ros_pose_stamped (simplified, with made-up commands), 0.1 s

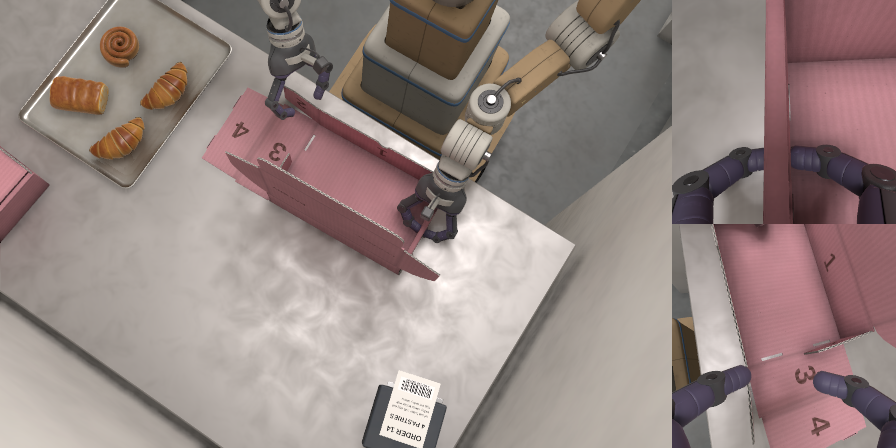R 400 -91 130, 33 38 -86, 93 -28 23, 48, tips 0 -34 134, 0 30 131. L 463 204 9, 53 4 -85, 3 -100 -3, 4, tips 0 11 129, 0 -10 130. Base. Camera 780 220 1360, -18 -12 -98, -53 85 -1
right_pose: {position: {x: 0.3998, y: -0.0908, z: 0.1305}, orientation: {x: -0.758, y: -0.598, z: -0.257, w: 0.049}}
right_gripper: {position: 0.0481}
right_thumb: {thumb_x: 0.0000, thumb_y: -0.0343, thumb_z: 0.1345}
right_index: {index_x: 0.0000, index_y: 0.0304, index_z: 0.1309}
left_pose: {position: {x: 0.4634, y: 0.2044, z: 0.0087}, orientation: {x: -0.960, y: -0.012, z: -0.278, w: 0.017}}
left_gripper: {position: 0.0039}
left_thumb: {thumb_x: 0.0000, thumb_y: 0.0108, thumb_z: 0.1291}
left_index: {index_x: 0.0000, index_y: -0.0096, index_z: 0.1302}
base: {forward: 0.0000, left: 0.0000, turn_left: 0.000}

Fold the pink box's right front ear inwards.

right_pose: {position: {x: 0.3785, y: -0.0936, z: 0.1250}, orientation: {x: -0.769, y: -0.567, z: -0.293, w: 0.020}}
right_gripper: {position: 0.0259}
right_thumb: {thumb_x: 0.0000, thumb_y: -0.0289, thumb_z: 0.1359}
right_index: {index_x: 0.0000, index_y: 0.0216, index_z: 0.1272}
left_pose: {position: {x: 0.4628, y: 0.2085, z: 0.0036}, orientation: {x: -0.959, y: -0.011, z: -0.283, w: 0.017}}
left_gripper: {position: 0.0000}
left_thumb: {thumb_x: 0.0000, thumb_y: -0.0043, thumb_z: 0.1178}
left_index: {index_x: 0.0000, index_y: 0.0145, index_z: 0.1109}
base: {forward: -0.0002, left: 0.0001, turn_left: 0.000}
